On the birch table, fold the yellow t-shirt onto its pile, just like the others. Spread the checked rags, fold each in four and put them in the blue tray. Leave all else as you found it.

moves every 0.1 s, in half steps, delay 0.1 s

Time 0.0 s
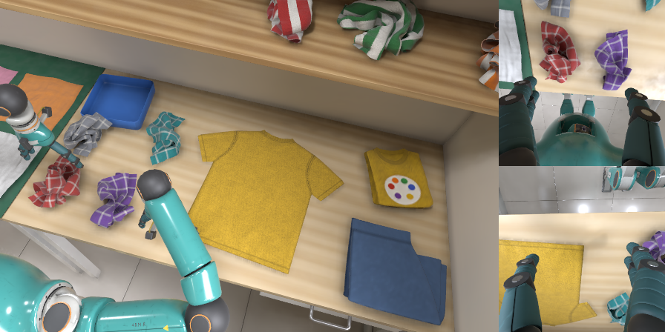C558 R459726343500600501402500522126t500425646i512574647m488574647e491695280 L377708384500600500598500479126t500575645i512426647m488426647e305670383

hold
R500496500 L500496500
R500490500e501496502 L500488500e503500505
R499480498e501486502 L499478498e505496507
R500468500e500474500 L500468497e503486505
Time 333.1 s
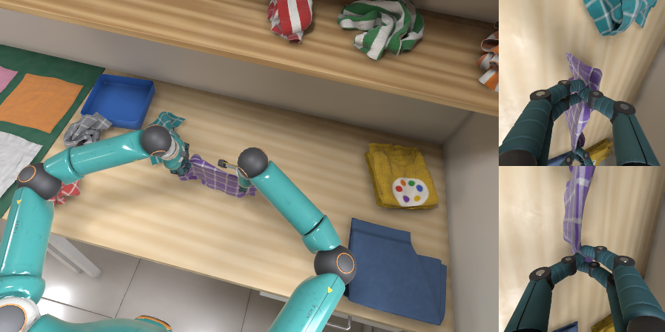C558 R513723383498592538520463591000t500496642i512506644m488497641e561693308 L467724394518592534521463591000t500505642i512495644m488493645e386688354

hold
hold
hold
hold
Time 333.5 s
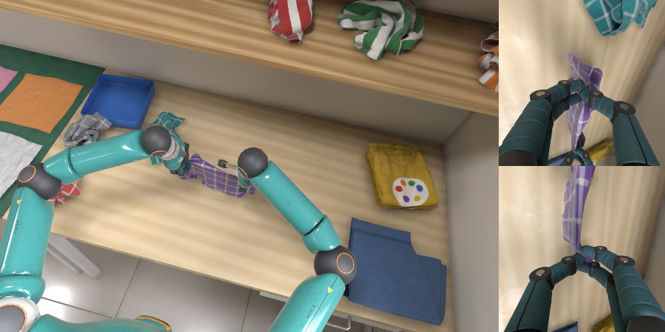C558 R513723383498592538520463591000t500496642i512506644m488497641e561693308 L467724394518592534521463591000t500505642i512495644m488493645e386688354

hold
hold
hold
hold
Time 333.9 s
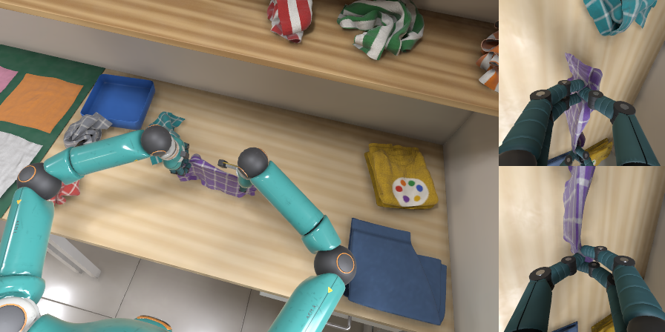C558 R513723383498592538520463591000t500496642i512506644m488497641e561693308 L467724394518592534521463591000t500505642i512495644m488493645e386688354

hold
hold
hold
R499506498502500499500 L499506498
R499512496 L499512496502498499500
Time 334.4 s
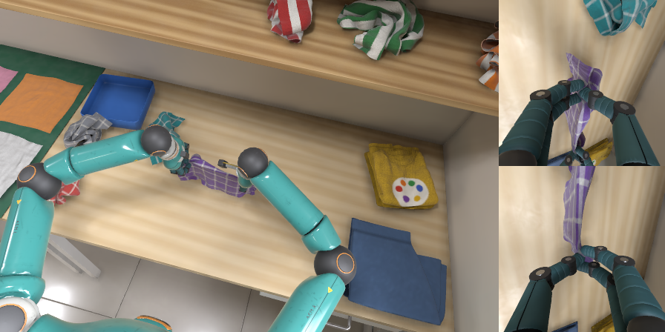C558 R513723383498592539520462590000t500496642i512506644m488497641e561693307 L467724394518592534521463591000t500505642i512495644m488493645e386689354

R498516494501500497500 L498516494
R498516492503500497500 L499518492502498499500
R497518490 L499520492504500501500
R498518488504502499500 L498520488504500501500
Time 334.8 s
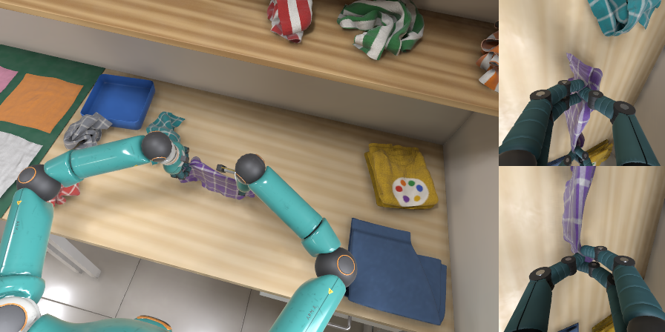C558 R512727382499591540519461590000t500496642i512506644m488497641e562695307 L466728392517592536520461590000t500505642i512495644m488494645e385691354

R498518486 L498520486504498499500
R496518482504500499500e512504490 L497520484504498499500
R495520478504500499500 L496518480504500499500
R494520475504500499500 L495518477504500499500
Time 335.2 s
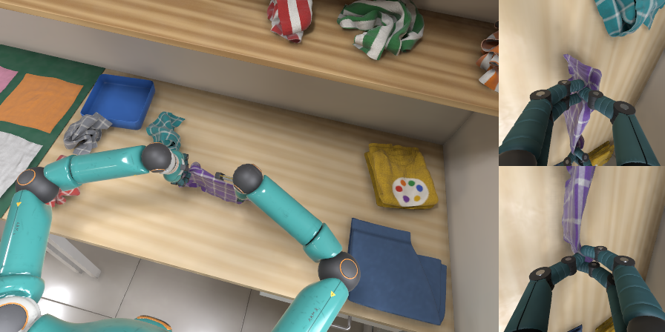C558 R512731378501590543520458588000t500496642i512506644m488497641e565697304 L466732389518590539519458589000t500505642i512495644m488494645e383693354

R495518472504500499500 L493520473504500499500
R495520470506500498500 L492520469506500500500
R493524466506500500500 L493522466506500500500
R493526466504500501500 L493526466504500499500
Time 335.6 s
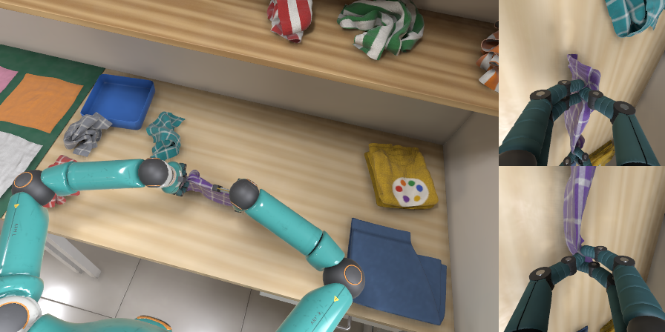C558 R510735373501589546519454587000t500496642i512506644m488497641e567699302 L465736383518589542519455587000t500505642i512495644m488494645e380695353

R493528466504500499500 L492530467504500499500
R491532465506500498500 L491534465506500498500
R492534463 L493534464506500498500
R492534463504500499500 L492534463504500499500
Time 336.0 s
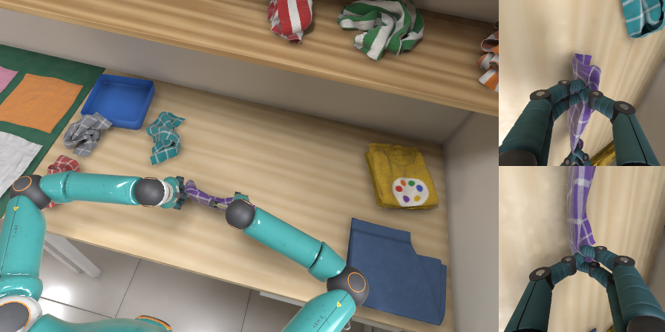C558 R508743364502587550519451585000t500496642i512506644m488497641e571704297 L463744375519587546518451585000t500505642i512495644m488493645e377701352

R493534464506500498500 L492534463504500501500
R493532464 L493534464504500501500e492518496
R493528466502500499500 L493530466504500499500e492514496
R494524468504500501500 L494526468504500499500
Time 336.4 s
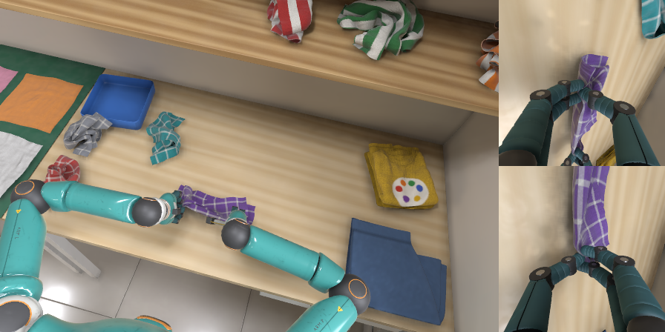C558 R507749357503585552518448583000t500496642i512506644m488497641e572708294 L461751367520585549518448584000t500505642i512495644m488493645e376705351

R495522470 L493522473
R494518475502500499500e504506492 L494518475502500499500
R495516477 L495516477
R495512478 L495512478
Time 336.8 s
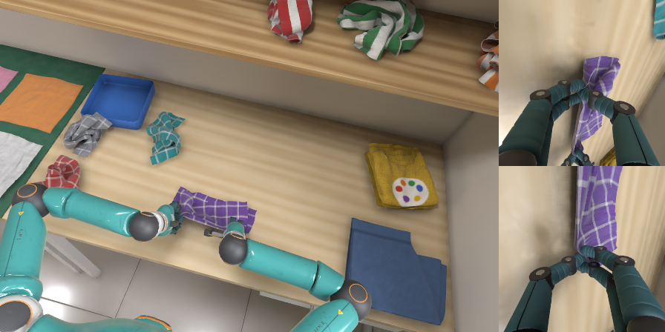C558 R506754351503584554518446582000t500496642i512506644m488497641e573710292 L460755361520584550518446583000t500505642i512495644m488494645e375708350

R496512480500500500500 L496510480502500499500
R496510482502500499500 L496510482
R498506486 L498508486
R499504490 L499504490
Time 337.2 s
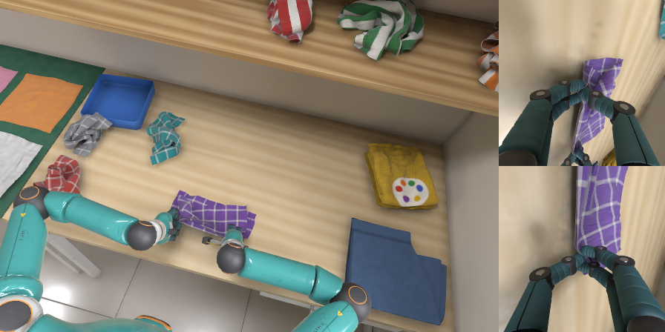C558 R505756348503583555518445582000t500496642i512506644m488497641e573712291 L459757358521584551517446582000t500505642i512495644m488493645e375710350

L498504494
R499502496
L500500500
R500500500
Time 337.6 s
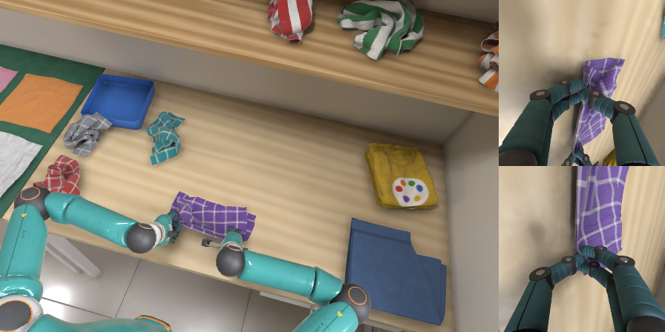C558 R505756347503583555518445582000t500496642i512506644m488497641e573713291 L459757357521584551517446582000t500505642i512495644m488493645e375710349

Li500516492m500518491
Rt500517490i500484493m500495497 Lt500485492i500512495m500514494
Rt500505497i500494498m500504502 Lt500489494i500509496m500510495
Rt500494502i500503501m500512505 Lt500492496i500506497m500508497
R500498500t500491503i500506502m500514505 L500498500t500499500i500499500m500501499
Rt500489503i500507502m500513504 Lt500507503i500493502m500495502
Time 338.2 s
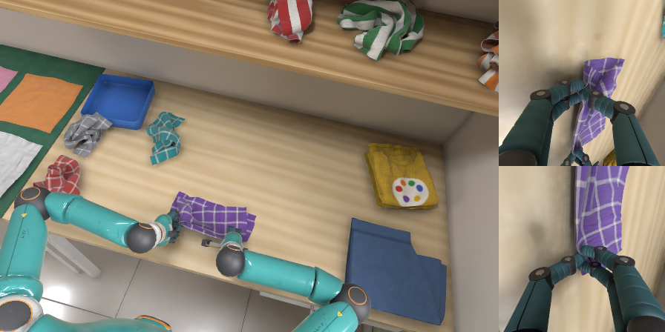C558 R505756347503583555518445582000t500493643i512508645m488502643e573712291 L459757357521584551517446582000t500505642i512495645m488493645e376710349

R500498500t500493502m500508502 L499498498t500509503i500493502m500494502
R500498500i500504500m500505501 L499498498t500512503i500491502m500492502
R499496498t500498500m500504501 L500496500t500505501i500496501m500497500
R499496498t500498500i500503500 L500496500t500504500i500496500m500496500
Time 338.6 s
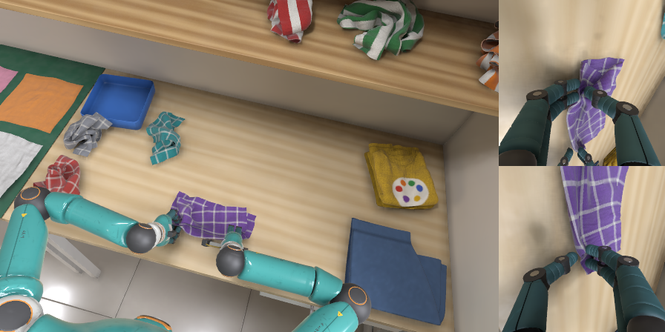C558 R505756347503583555518445582012t500485646i512514646m488513646e573712291 L459757356521584551517446582011t500515646i512487647m488487647e376710350

R499496498m500503500 L499496498t500501500
R499494498t500497500i500503500m500503500 L499494496t500503500i500496500m500496500
R500492494t500498500i500502500 L498492494t500502500i500498500m500498500
R499492490t500497500i500503500m500503500 L499492492t500504500i500496500m500497500
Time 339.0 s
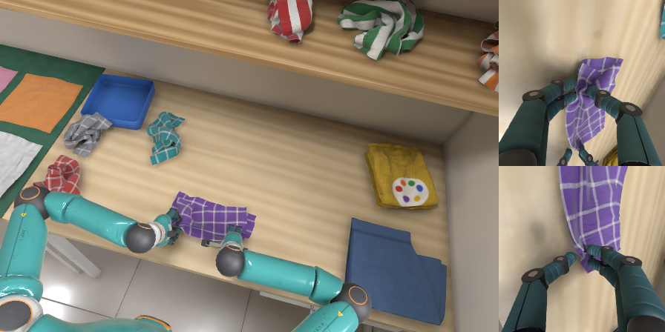C558 R504754346503583555518445582018t500482646i512517646m488517647e573712291 L459756356520584551517446582017t500518646i512483647m488483647e376710350

R498490488 L498490488t500502500i500498500
R497488490t500497500i500503500m500503500 L498488488t500503500i500496500m500496500
R498486492 L498486492i500498500m500498500
R503482495498500501500t500497500i500503500m500503500 L501482496498502501500t500503500i500497500m500497500
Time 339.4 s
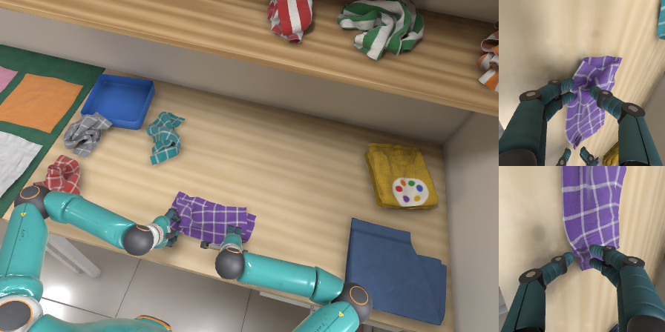C558 R504752344503583555518445582023t500479646i512520646m488520647e574711291 L458753354521584551517446582024t500521646i512480647m488480647e376709350

R508478498494500502500i500502500 L502478499494504502500
R513472502489498506500t500497500i500503500m500503500 L503472503489506504500t500503500i500497500m500497500
R518466503483496507500i500502500 L506464506485510505500i500498500e496462508
R524462503480496511500t500498500i500503500m500503500e523456480 L509462508481514506500t500503500i500498500m500497500
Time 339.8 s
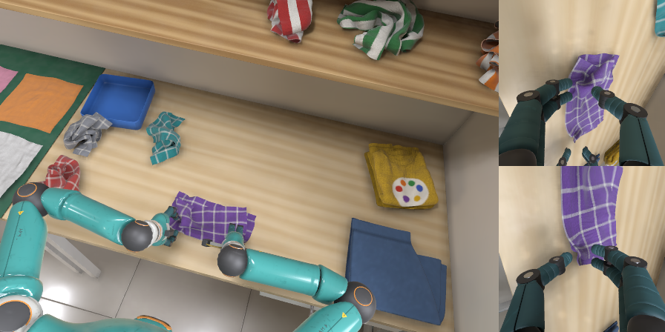C558 R506747343500587550519451585029t500476646i512523647m488522647e576705289 L459748354521587545522451584029t500524646i512477647m488478647e376703351

R527464504481498512500i500502500e524458476 L509462508479516507500i500498500
R525468507485498511500t500498500 L509466508483516505500
R523476505487496511500i500501500m500501500 L511476507485516507500t500501500i500498500m500499500
R521480506490496509500m500501500 L511482507487516506500
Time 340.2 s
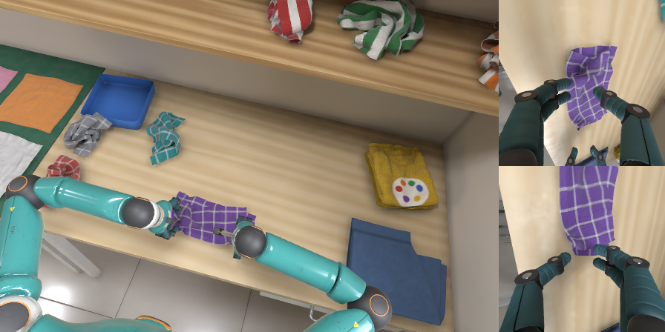C558 R511739344492592538520464591034t500474646i512525647m488525647e580698285 L461740355521593531534464587034t500526646i512475647m488475647e376697352

R521486506493498511500i500501500 L511484507492518507500t500501500m500499500
R519488507493498511500 L511486507494518506500
R519488507494498508500t500499500i500501500m500501500 L513488508494518508500
R519488507494498508500 L513490508494520508500
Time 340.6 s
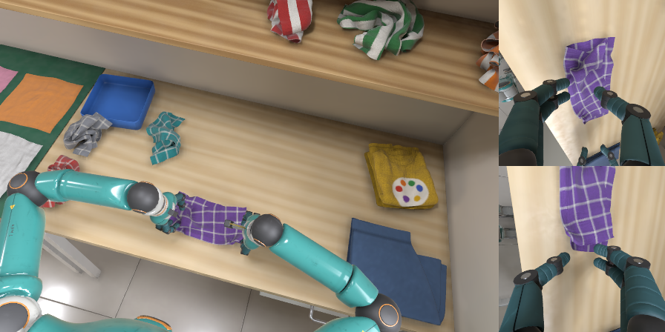C558 R515736345484593533521471593035t500473646i512526647m488525647e583696281 L463737356519596522546472584036t500527646i512474647m488474647e379695353

R517490507494498508500 L513490508494522508500
R518490509494498508500 L513490508494522508500
R520490508494500508500i500501500m500501500 L516490510494524508500t500501500i500499500m500499500
R520490508494500508500 L516490510494524508500
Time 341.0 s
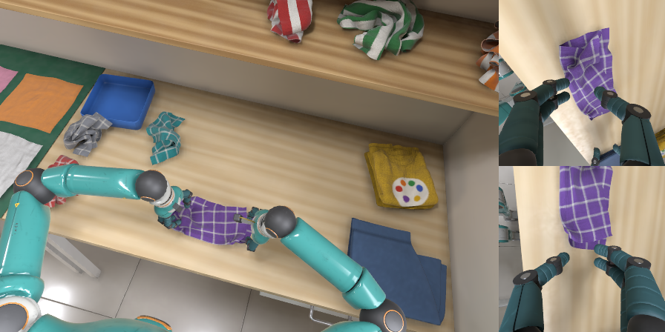C558 R519734346478593528521476595037t500473646i512526647m488526647e584695278 L466735358516598514561479576036t500527646i512474647m488474647e384693354

R516490510494498508500 L516490510496526506500
R516492510496498508500 L516490510496528506500
R516494510496498508500t500499500 L516492512496528508500m500499500
R516494512496498508500 L518494511498530507500
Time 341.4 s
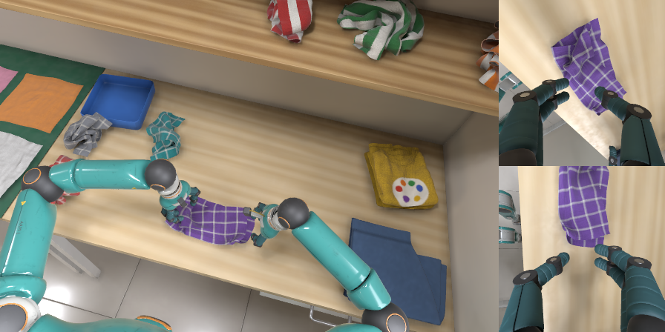C558 R522732348472593525521481596037t500473646i512527647m488527647e585695277 L469733360513599508577485563038t500528646i512473647m488473647e389691355

R516494512496498508500 L518494509498530507500
R516494512496500506500 L516494510498532507500
R516494512496500506500 L516494512498532507500
R514496510497500505500 L518496511498532507500
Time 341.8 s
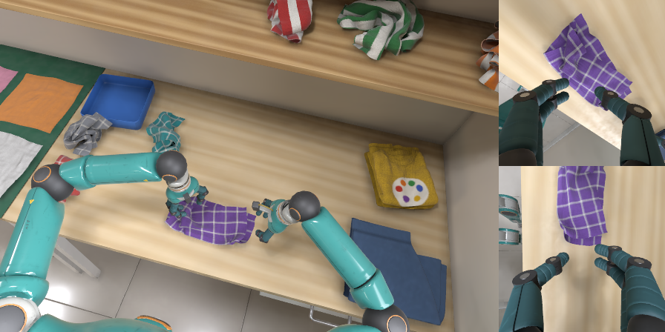C558 R526730351467592521522485597038t500472646i512527647m488527647e584695277 L473731362509600504590490543038t500528646i512473647m488473647e396690355

R512498511497500503500i500501500m500501500 L518496511499532504500t500501500i500499500
R512496513497500503500 L518496511499534504500
R512496513497498505500 L518496511499534504500
R512498513 L518498511499532504500
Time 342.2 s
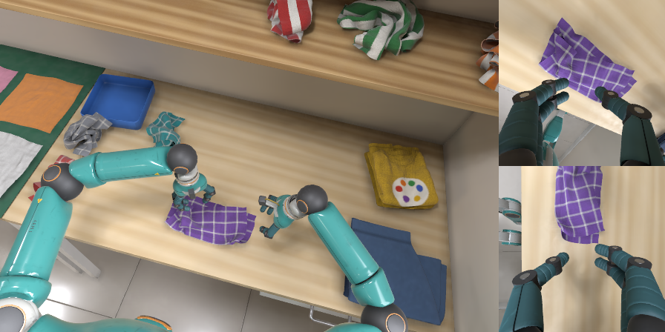C558 R528730353464591519522488597039t500472646i512527647m488527647e584695278 L476731364506600501597494523039t500529646i512473647m488473647e400689355

R512498511499500503500 L518498511501532504500
R512498511499500503500 L518498509501532504500
R510498512499500503500 L518498509501530504500
R511500513499500503500 L516500510501530504500
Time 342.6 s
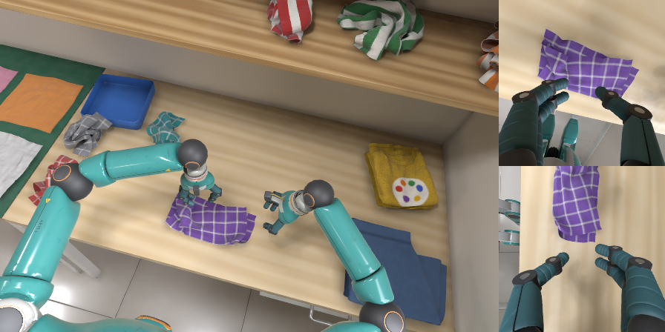C558 R531729355461590518521490597039t500472646i512528647m488528647e583696279 L481730367502600500600498495039t500529646i512472647m488473647e408687354

R508500512 L516500510501528504500
R504500507 L511500507501520502500
R503500503
hold
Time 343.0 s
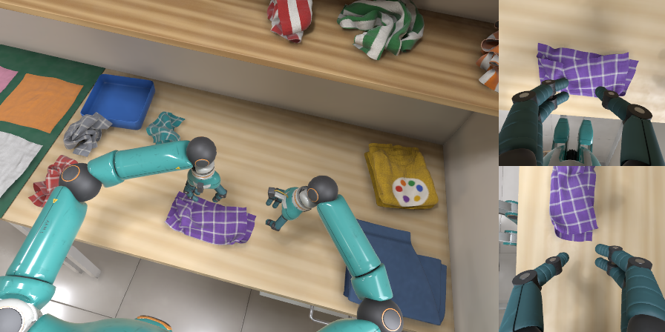C558 R533729357460590517521491597039t500472646i512528647m488528647e583696281 L484730368500600500598500478039t500529646i512472647m488473647e411686353

hold
R494502502497500499500i500499500m500499500 L499500503498492501500t500499500
R490502503497500497500t500502500 L496500506498486501500i500501500m500501500
R487504506499500496500t500501500i500498500m500498500 L494500506500482500500
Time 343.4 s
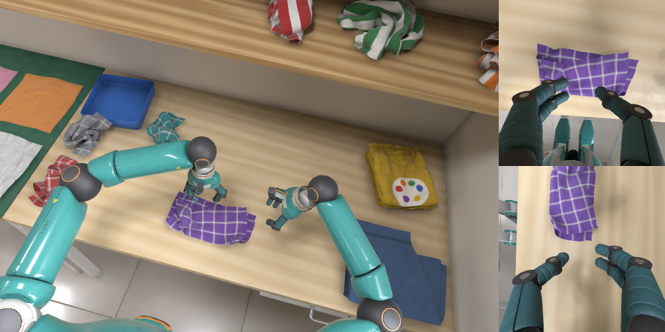C558 R532729358461591516521492597039t500472646i512527647m488527647e582696282 L483730369500600499598500482039t500528646i512472647m488473647e411686353

R485504507499500496500t500502500i500499500m500499500 L494500508499480498500t500499500
R483504505498500494500i500498500m500498500 L494500508497478499500t500498500i500502500m500502500
R481504506498502494500i500499500m500499500 L492502509497476499500t500499500i500501500
R480506509496502495500t500505498i500497499m500496499 L490502509497474499500t500496499i500504499m500504499
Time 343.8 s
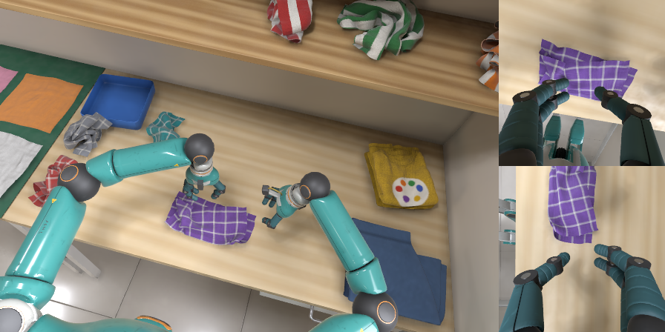C558 R529730359464592515521492597035t500474646i512526647m488526647e581697284 L482730370501600499600499495037t500527646i512474647m488474647e410687354

R480506509496500495500t500503500i500497500m500497500 L490502509497474499500t500497500i500503500m500502500
R480506509498500492500t500505499i500497499m500497499 L491502511497472499500t500496499i500503499m500503499
R480506509498500492500t500501500i500498500m500497500 L491502511497470499500t500498500i500502500m500502500
R478506509498500492500t500503499i500498499m500497499 L489502512497468499500t500497499i500503499m500503499
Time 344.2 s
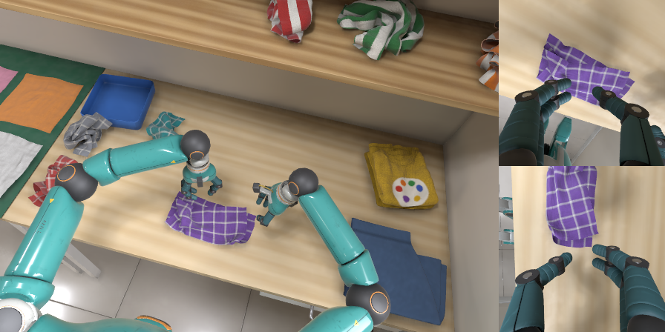C558 R525731361469594513522493597028t500478645i512523646m488523646e577697291 L480731373502600497598498518029t500523645i512477646m488477646e408687354

R478508509496500493500t500507498i500494499m500494499 L489504512497468499500t500499500i500502500m500502500
R478510509496500493500t500500501i500501500m500500501 L491504511497468499500t500496499i500502499m500503499
R478510509498500494500t500505499i500497500m500496500e484494522 L491504511497466499500t500498501i500502501m500502501
R478510509498500494500t500499501i500499501m500499501 L489504512496466499500t500498500i500502500m500502500
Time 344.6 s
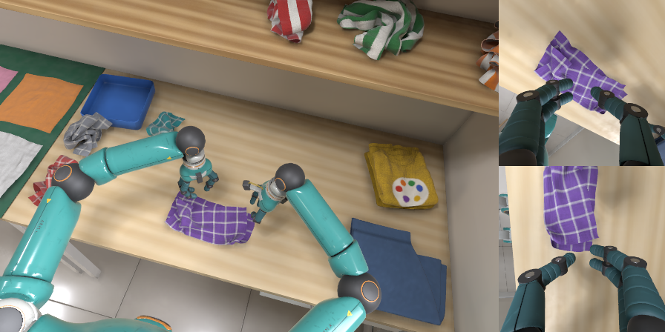C558 R520733363474596511521495598022t500481645i512520646m488519646e573697296 L478731375504600496591498541024t500520645i512479646m488480646e405688354

R478508509498500492500t500502499i500498500m500497499 L489506512496466499500t500492498i500506499m500506499
R478510509496500493500t500509497i500493498m500493497 L491506511497466499500t500499500i500501500m500501500
R477510507496502493500t500501501i500496500m500497500 L491508511497468499500t500495499i500503499m500504499
R477512507498502492500t500499502 L491508511497468499500t500502502i500500501m500500501
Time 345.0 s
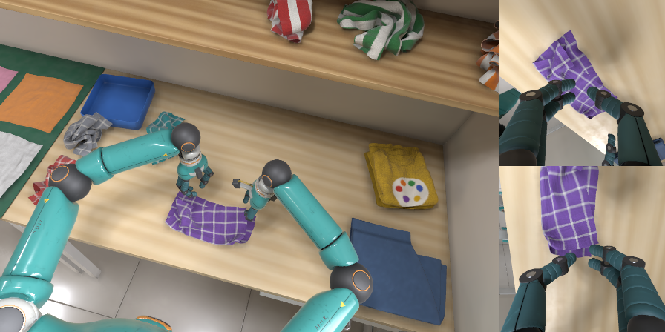C558 R516735365478597509521496598015t500485644i512518645m488516645e570696300 L476732377506600494579498561016t500516644i512483646m488483646e404689355

R480510509498500494500t500500501m500500501 L488508510497468499500t500498500i500501500m500502500
R482512508496500495500t500500501i500499501m500499501 L488508510497470499500t500501501i500501501m500500501
R482512508498500494500t500503499i500498500m500498500 L490508509497472499500t500497500i500501500m500502500
R482512508498500494500t500508497i500494498m500494498 L493510511498474501500t500493498i500505499m500505499
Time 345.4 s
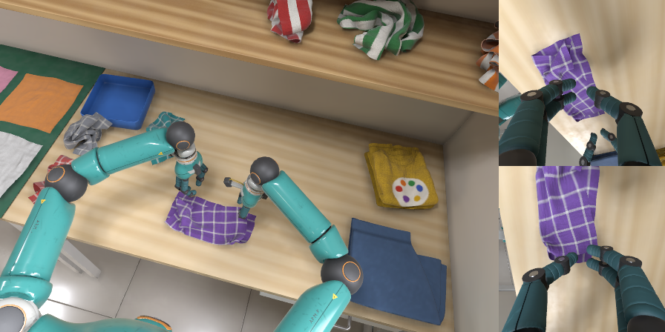C558 R511738367483598506522497598012t500486645i512515646m488514646e564697305 L474734380509599494561499579015t500516645i512484646m488484646e400691355

R483514505498500494500t500501500i500499500m500499500 L492510509498476501500t500499500i500501500m500501500
R487514504499500496500t500503499i500498499m500497499 L492512509497476499500t500497499i500503499m500503499
R487514504499500496500t500498502i500500501m500500501 L492512509499478498500t500502502i500501501m500500501
R487512506497500497500t500500501 L494512506499480498500t500499500i500501500m500501500
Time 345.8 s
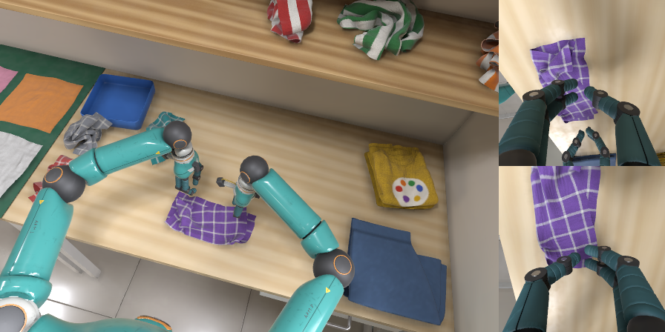C558 R508741368487599505522498598005t500490644i512512645m488511646e560698308 L472737382511599494545501589008t500512644i512486646m488487646e398692355

R489512506t500504498i500496499m500496499 L494512506498482501500t500501501i500501501m500501501
R490514503499500498500t500500501i500501500m500500501 L494512506498484501500m500501500
R494514502t500503499i500497499m500497499 L496512506500486500500i500502500
R494514502499500498500t500497502i500500501m500501501 L496514506499486498500
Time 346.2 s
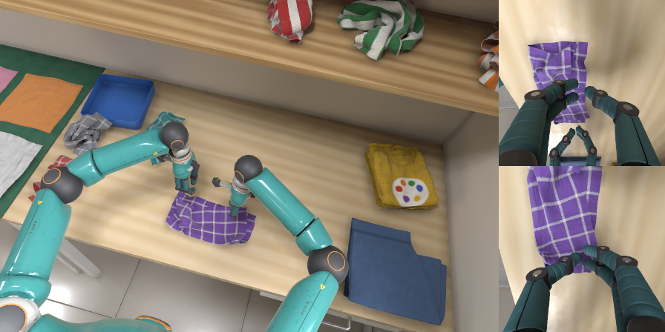C558 R505744369489599504522499598002t500491644i512511645m488509646e558699309 L471739383512599495533501594008t500513645i512487647m488488647e397694355

R496514501t500501499i500499500m500498499 L497514503499488498500t500499500i500501500
R498514501t500498501i500500501m500501501 L497514503500490500500t500496498i500502499m500503499
R500512500 L497512503498492501500t500499500i500499500m500499500
R500514500 L499514503498494501500t500497499i500502499m500502499
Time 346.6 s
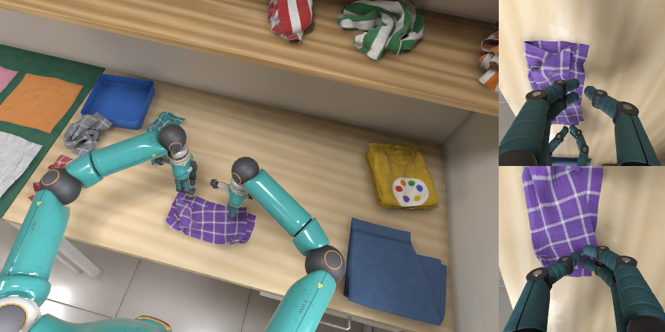C558 R505747369490599503522499598002t500490645i512510646m488509646e557700310 L470742384513599495525501597005t500511645i512489646m488489646e396696355

R500514500 L499514503500496500500t500495498i500504499m500504499
R500514500 L498514501500496500500t500493497i500506498m500506498
R500512500 L498514501t500502501i500500501m500500501
R500512500 L500514500t500502501i500499500m500499500
